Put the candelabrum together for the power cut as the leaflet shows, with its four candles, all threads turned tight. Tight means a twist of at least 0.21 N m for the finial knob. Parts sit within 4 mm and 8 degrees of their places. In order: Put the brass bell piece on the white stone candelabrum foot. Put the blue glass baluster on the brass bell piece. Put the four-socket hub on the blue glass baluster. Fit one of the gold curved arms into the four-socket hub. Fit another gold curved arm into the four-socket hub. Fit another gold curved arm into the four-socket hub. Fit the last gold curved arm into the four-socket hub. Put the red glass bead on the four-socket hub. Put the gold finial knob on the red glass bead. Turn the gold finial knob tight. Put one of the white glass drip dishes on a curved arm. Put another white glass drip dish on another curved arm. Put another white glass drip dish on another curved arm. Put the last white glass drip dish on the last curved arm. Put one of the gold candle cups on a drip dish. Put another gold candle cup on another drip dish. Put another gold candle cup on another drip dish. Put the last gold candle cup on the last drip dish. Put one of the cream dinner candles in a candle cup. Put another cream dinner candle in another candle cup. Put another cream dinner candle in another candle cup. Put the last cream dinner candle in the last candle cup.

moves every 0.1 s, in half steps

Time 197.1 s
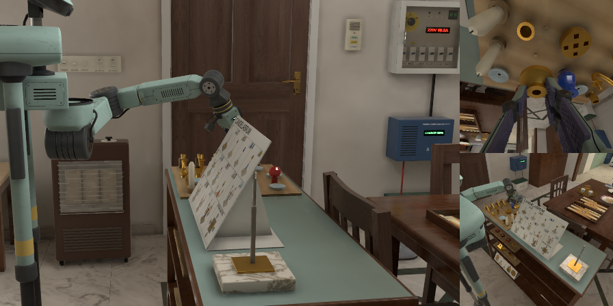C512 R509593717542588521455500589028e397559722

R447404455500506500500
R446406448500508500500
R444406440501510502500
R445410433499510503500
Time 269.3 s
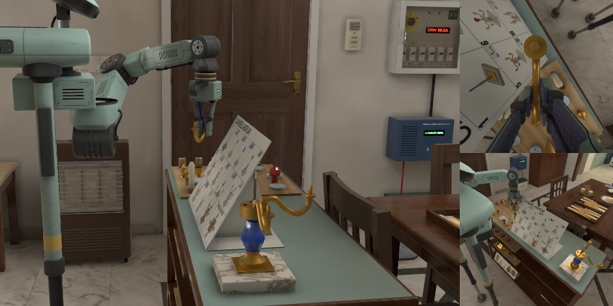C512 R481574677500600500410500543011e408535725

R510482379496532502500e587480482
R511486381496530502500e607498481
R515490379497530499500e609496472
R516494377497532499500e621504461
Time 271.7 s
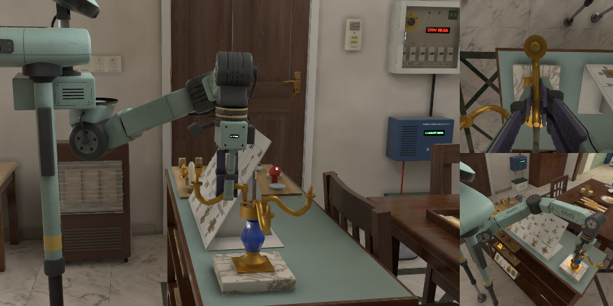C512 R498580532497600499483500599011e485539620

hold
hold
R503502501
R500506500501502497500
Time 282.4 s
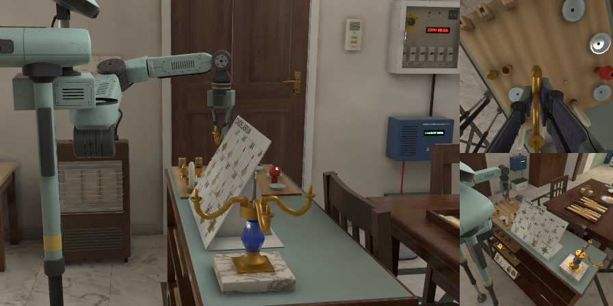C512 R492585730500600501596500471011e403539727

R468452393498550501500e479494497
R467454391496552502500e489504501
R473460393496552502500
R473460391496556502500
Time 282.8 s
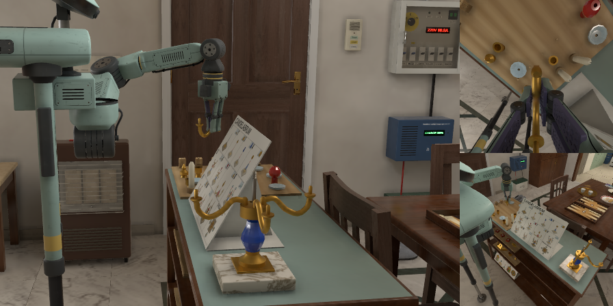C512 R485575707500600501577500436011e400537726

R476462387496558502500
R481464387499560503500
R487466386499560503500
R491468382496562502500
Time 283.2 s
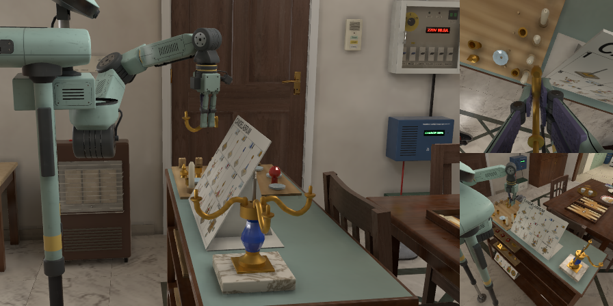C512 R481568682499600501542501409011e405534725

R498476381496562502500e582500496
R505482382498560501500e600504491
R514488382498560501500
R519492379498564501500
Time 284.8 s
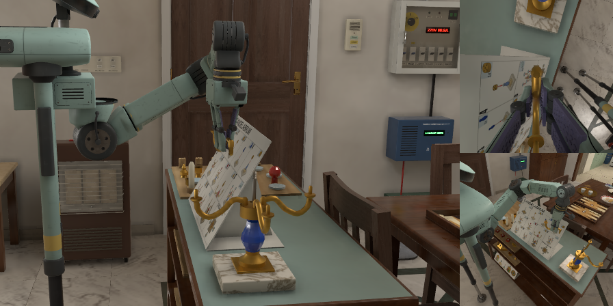C512 R497566579499600503406500465011e482532664

R538532390497532499500
R541538393497528499500
R542542399499520498500
R541546407499512498500
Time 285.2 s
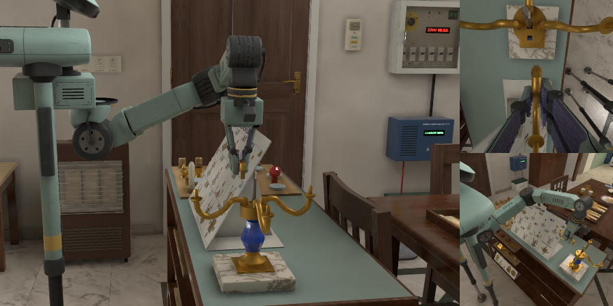C512 R506574556498600504402499483011e488537641

R532544433
R523536460
R514520482
R506508495499500498500
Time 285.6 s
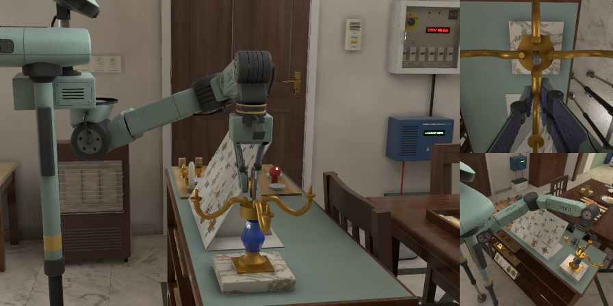C512 R509580548499600503401500484011e488541631

hold
hold
hold
R501504502
R500508500498498501500
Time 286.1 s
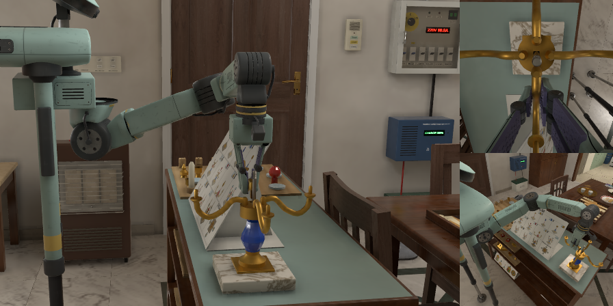C512 R510581548500600503401500484011e488541631

R500510500
R500510500
R500508500
R500508500
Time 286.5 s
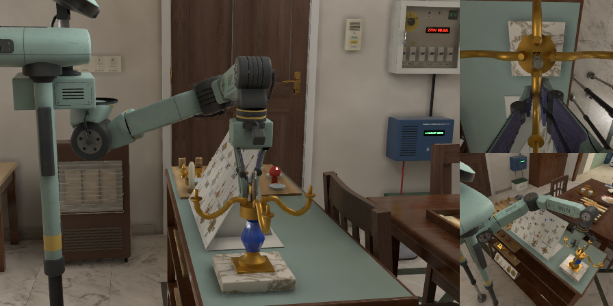C512 R510583548499600502401500483011e489543632

R500508500
R500510500
R500510500
R501510502
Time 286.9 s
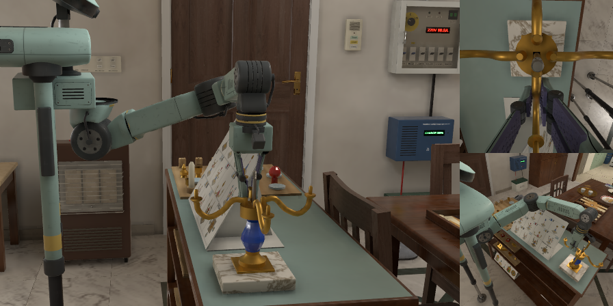C512 R510585548499600502401500483011e489544633

R501508502
R500508500500502500500
R500510500
R500508500
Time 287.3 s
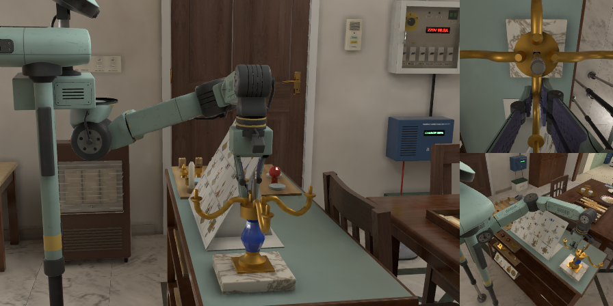C512 R510587548499600502401500484011e490545633

R500504500
hold
hold
R500500500501500502540
R500500500501500502540
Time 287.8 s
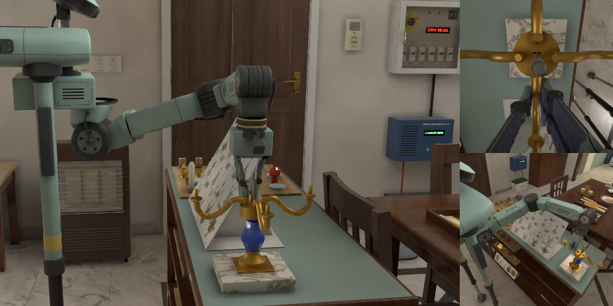C512 R510588548499600502401499484013e490545633

R500502500500500500540
R500500500500500500540
R500500500500500500534
hold
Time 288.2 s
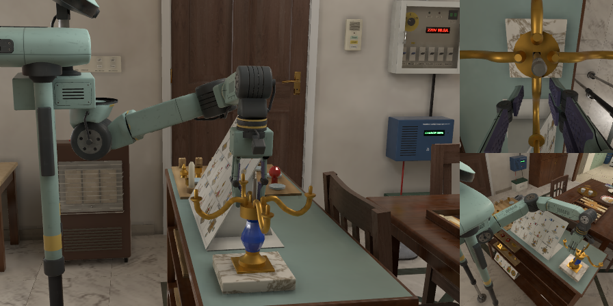C512 R510588548499600502401499484044e490545633

hold
hold
hold
hold
R500486500
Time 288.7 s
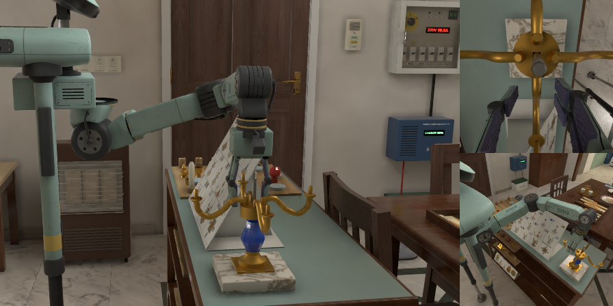C512 R510588548499600502401499484056e490545633

R500462500
R498446505
R492444515
R483444537500502500500
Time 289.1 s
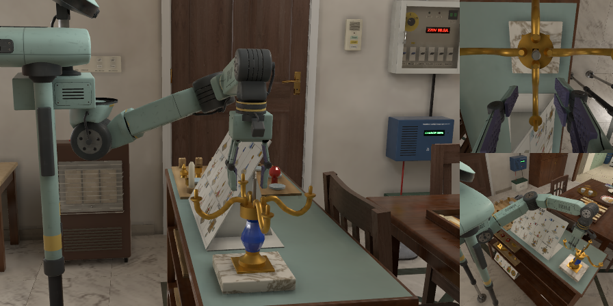C512 R509578550499600502401499484056e488540633

R472442567502506499500
R465442588502510499500
R461446599503512501500
R463450607504514503500
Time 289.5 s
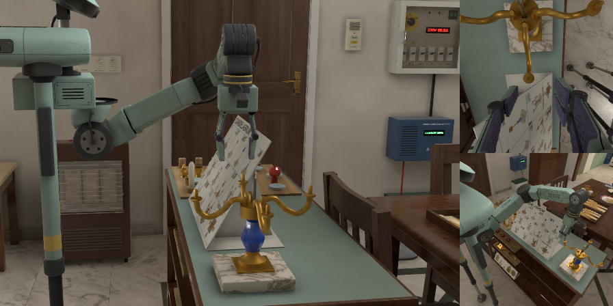C512 R502565568500600503400500490056e486534650

R467458610504516503500
R470468612503518501500e483504593
R473476618503520501500
R476486620504520503500e468510600
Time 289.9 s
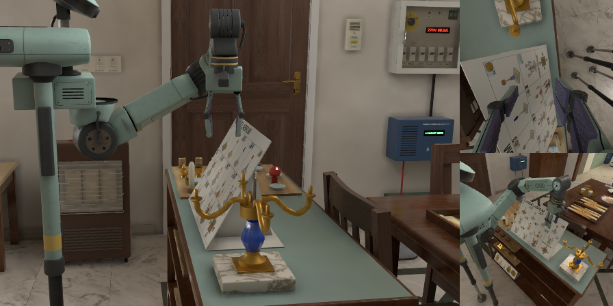C512 R495557592501600504400501504056e481534671

R483494620505520502500e453500601
R485496625505522502500e437494604
R485496625505524502500e426492603
R485496621505524502500e419494595
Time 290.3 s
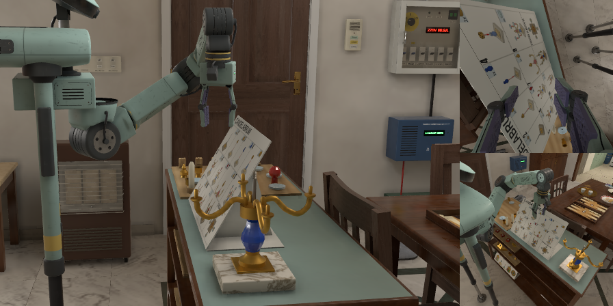C512 R491556619502600506402500520056e468533694

R485494621504526500500e410494588
R485494625504526500500e401496584
R485496621504524500500e397498572
R487498620504524500500e395502562
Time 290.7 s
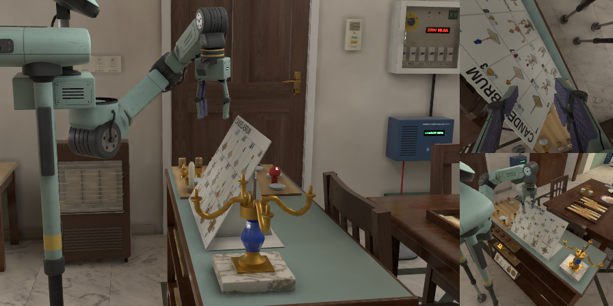C512 R488555645504600508408500539056e447533712

R487500624504526500500e392508557
R491504622503526501500e400514546
R495508622504524500500e407518538
R504514623504524498500e411512528
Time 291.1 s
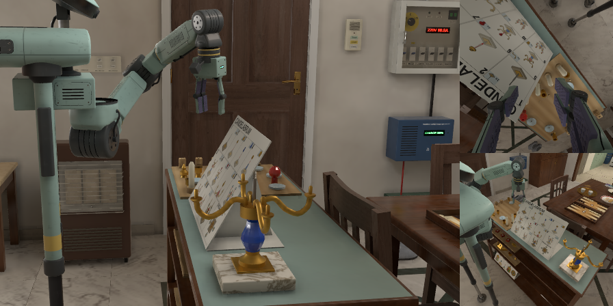C512 R486556672506599509417500556056e425536723

R516520619504524498500e411496514
R534530610504522498500e447506510
R554540603504522498500e476508505
R571552588504522498500e505514506
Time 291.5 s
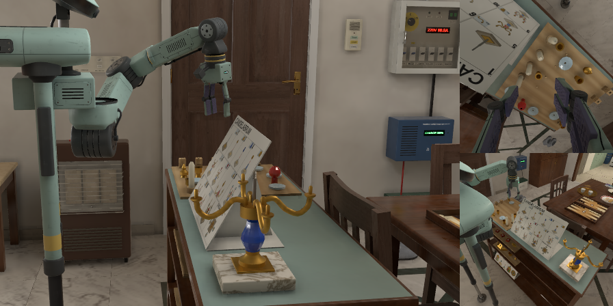C512 R493562696508599509428500569056e413538726

R582558572503520496500e531528509
R589564559503518496500
R593566550503516496500
R595568545503514496500
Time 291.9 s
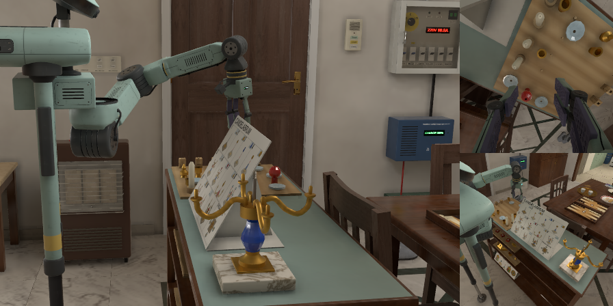C512 R511576710510599508439500579056e423545728

R595568540503514496500
R594572537503512496500
R590572534
R578568529501504497500
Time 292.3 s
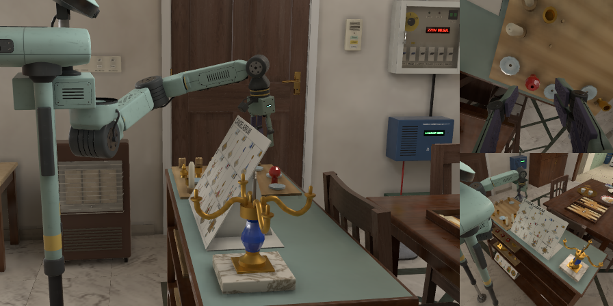C512 R531591719511599508445500584056e437553726

R555554518
R531536509
R512514503
R504504498
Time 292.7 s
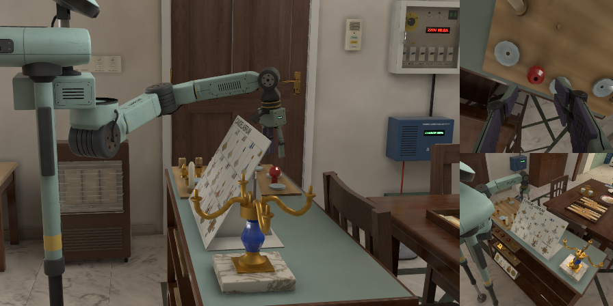C512 R538599722512599508446500584056e443557724

hold
hold
hold
R500524500
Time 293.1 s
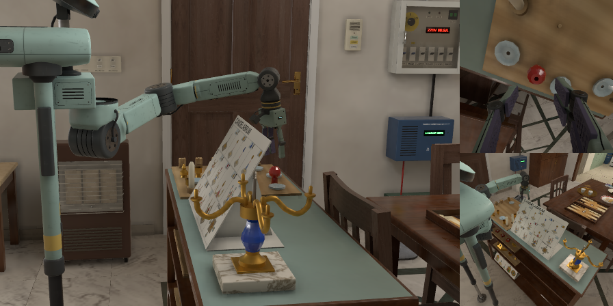C512 R539599722513599508446500584056e443557724

R500548500
R500566500
R500566500
R500550500
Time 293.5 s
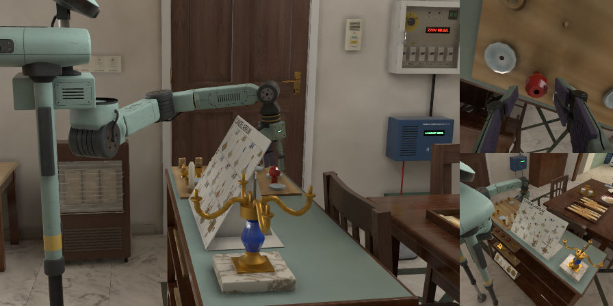C512 R539611722513599508446500584056e442563726

R500534500
hold
R500504500
hold
hold
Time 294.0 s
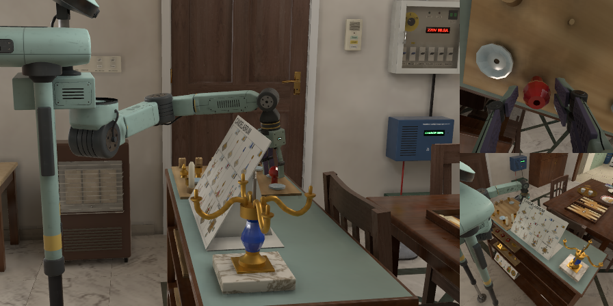C512 R539616722513599508446500584056e442565726

R500500500500500500474
hold
hold
hold
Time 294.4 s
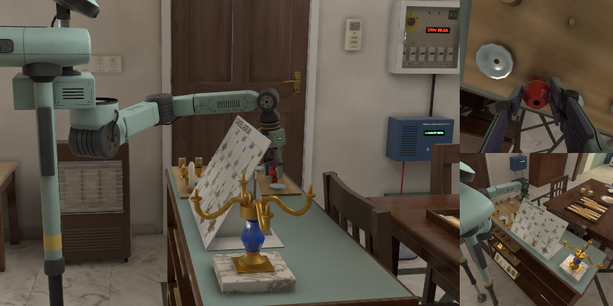C512 R539616722513599508446500584039e442565726

hold
hold
hold
hold
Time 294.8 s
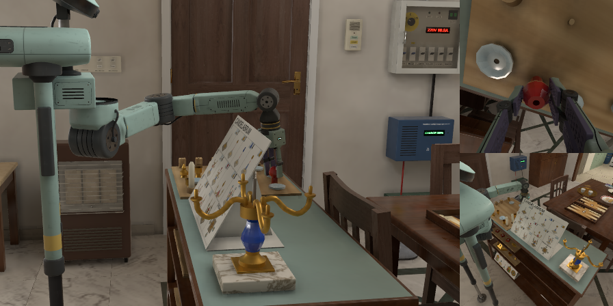C512 R539616722513599508446500584039e442565726

R497488499
R495468498
R480444492
R455426482
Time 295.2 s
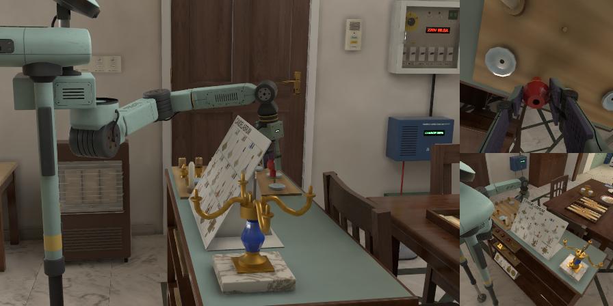C512 R536607720513599508446500584039e440562727

R434418474500502500500
R423414471500504500500
R417414467499506503500
R415414461499506503500
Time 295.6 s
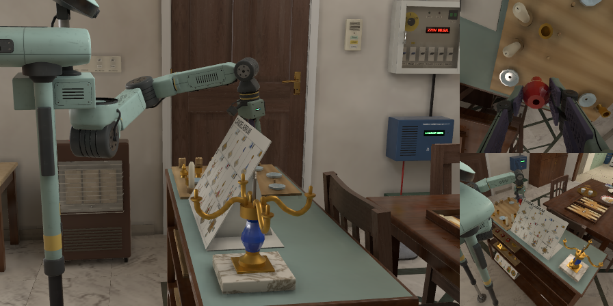C512 R521591714514599509448500586039e427552729

R415420459499506503500
R416420454498508501500
R419422448498508501500
R420426441499508503500
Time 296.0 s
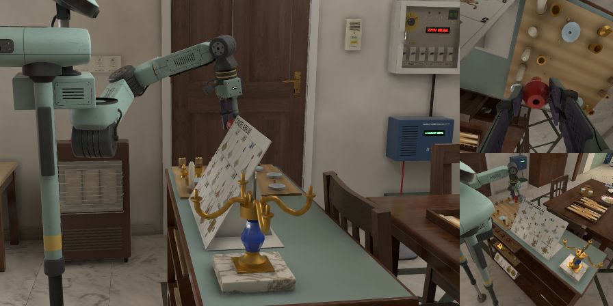C512 R500571703515599508454500589039e414544729

R430432429499508503500
R444436412499508503500
R463446396499508503500
R486460389498510501500
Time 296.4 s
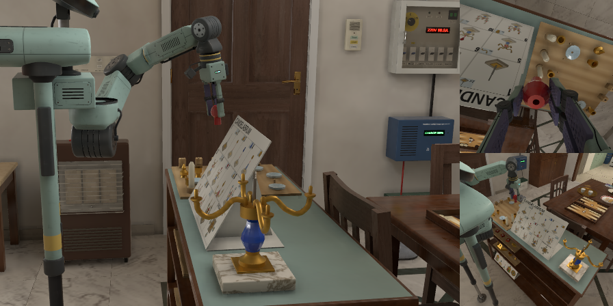C512 R490559683514599507459499591039e412536725

R502470381498510501500
R514478378498510501500
R519482375498510501500e585466461
R522488376497510499500e597480457
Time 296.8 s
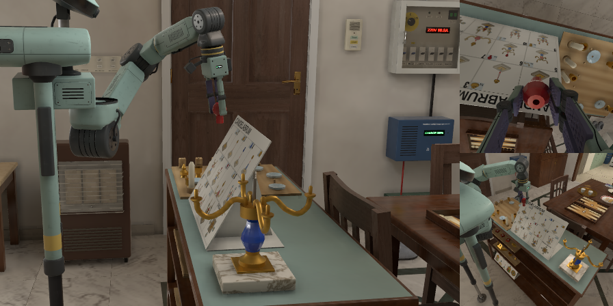C512 R493554656514599506466499594039e426526717

R522492376497510499500e609494454
R522494376497510499500e613500445
R521496379497510499500e604498434
R519496375499510498500e600496422
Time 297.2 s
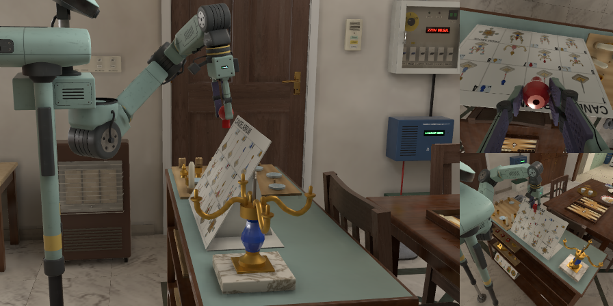C512 R497553629514599505473499596039e450525705

R518496378499508498500e592498415
R519496375497508499500e588502406
R519498375497510499500e580506399
R519500379499510498500e561496397
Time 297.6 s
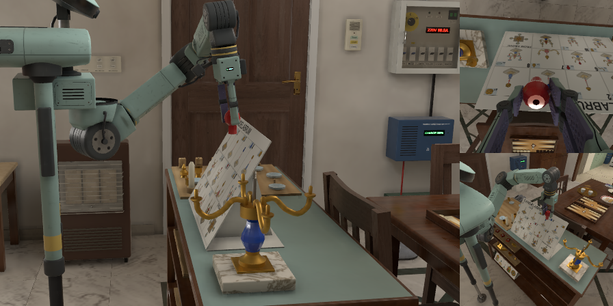C512 R501553602514599504479499598039e469525684

R519500379499508498500e557504392
R519500375497508499500e555512384
R521504379497506499500e537508389
R520504377499506498500
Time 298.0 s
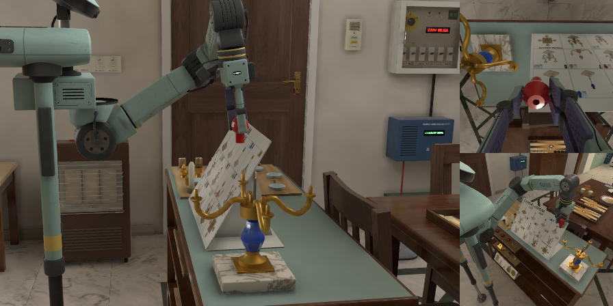C512 R505553575514599503484499599039e480526659

R520504377499506498500
R520504377498506496500
R521508379
R519510384
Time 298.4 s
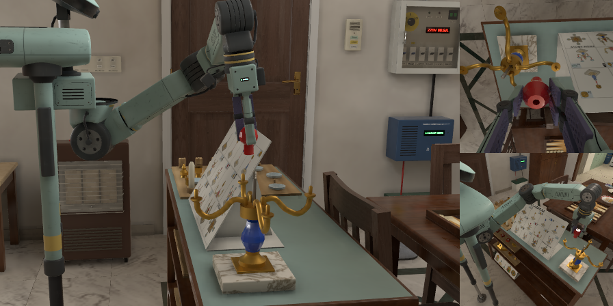C512 R509554548514599503487499599039e481527632

R518512400497502499500
R514516429
R510516457
R506508484
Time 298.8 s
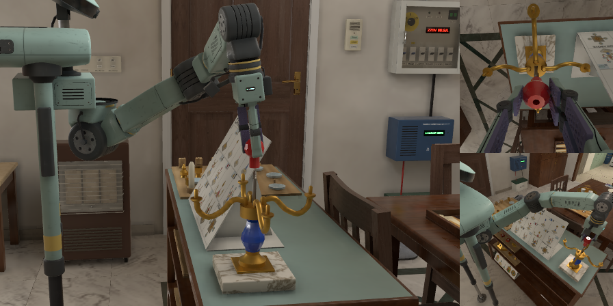C512 R511557534515599502488499599039e478530614

R504500498499500498500
hold
hold
R501502502499500503500
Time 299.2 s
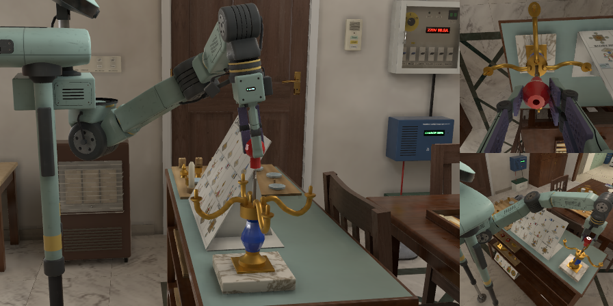C512 R512557534515599502488500599039e478530614

R501506502498500505500
R501508502498500505500
R500510500
R499510498
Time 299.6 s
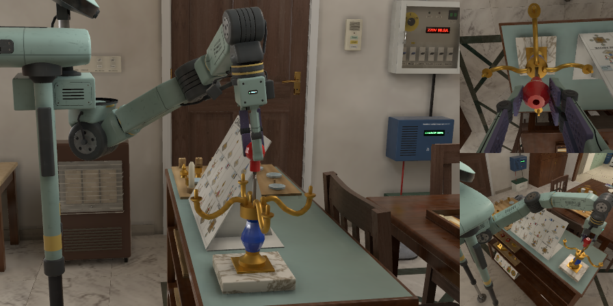C512 R512559535512599501488501599039e479531614

R500510500
R500510500
R498510501
R498508501
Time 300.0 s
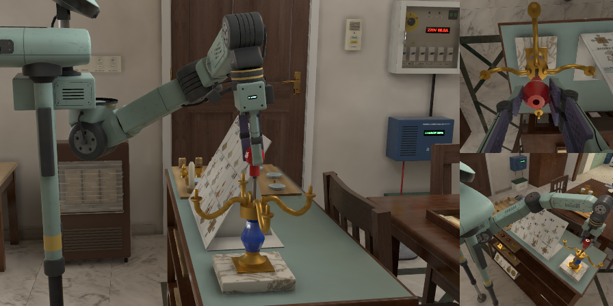C512 R512562535512599501488500599039e479532615

R500508500
R500510500
R500510500
R500506500
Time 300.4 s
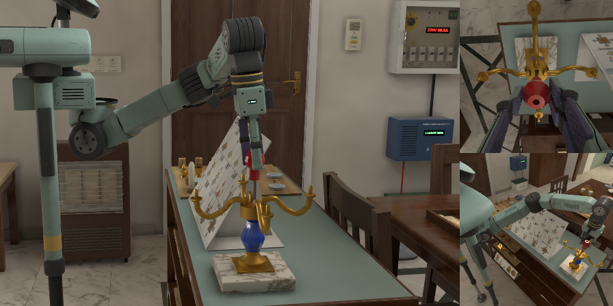C512 R512564535512599501488500599039e480533616

hold
R500500500
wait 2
R500514500
R500528500
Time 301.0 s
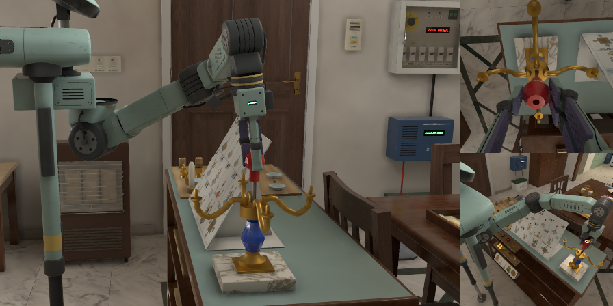C512 R512565535512599501488501599039e481534616

R500536500
R500538500
R500536500
R500530500
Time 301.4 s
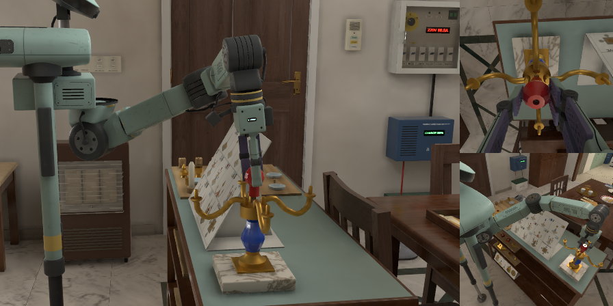C512 R512573535512599501488500599039e483537618

R500524500
R500514500
R500506500
hold
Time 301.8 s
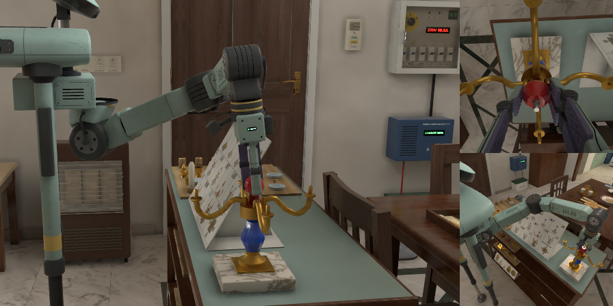C512 R512577535512599501488500599039e484538619

hold
hold
R500500500500500500517
hold
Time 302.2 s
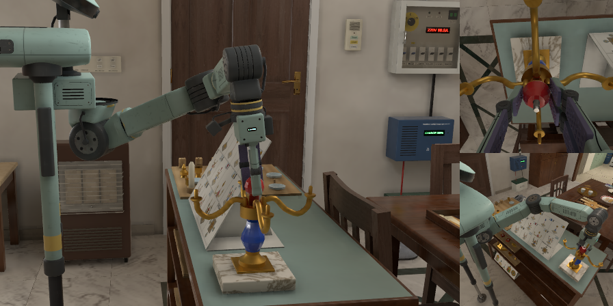C512 R512577535512599501488501599043e484539619

hold
hold
hold
hold
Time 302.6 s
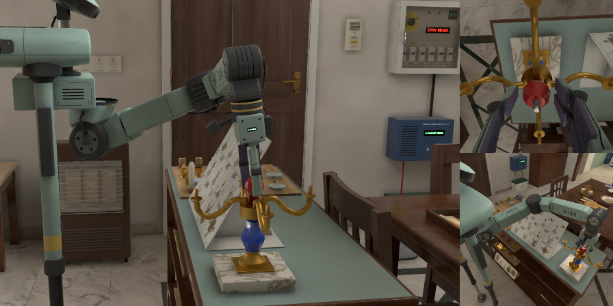C512 R512577535512599501488500599056e484539619

R500484500
R500460500
R498442501
R497438504
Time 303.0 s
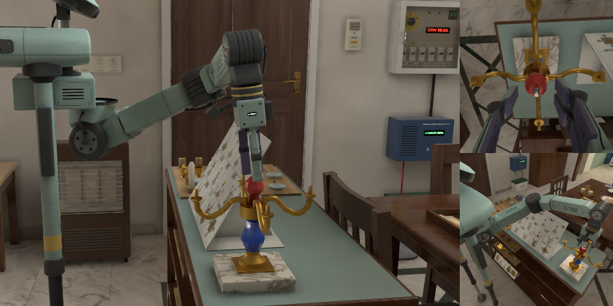C512 R512570535512599501488501599056e482536618

R494444521500498500500
R489458550500494500500
R483470579500486500500
R477476604500476500500
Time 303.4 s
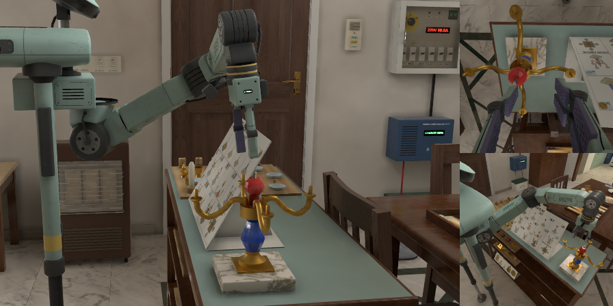C512 R509559547512599501481501598056e482530626

R473478618501468502500
R471482623500464504500
R472488620500458504500
R472492620502454504500e492504606
